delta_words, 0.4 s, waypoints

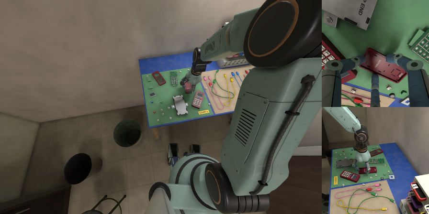R 189 599 408, 0 100 0, -10 0 100, 52, tips 0 -33 146, 30 17 146, -30 17 146. Base. Camera 619, 0 91 41, 100 0 0

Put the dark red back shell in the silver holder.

R close 17t500506499i491495498m509495498 B500500500
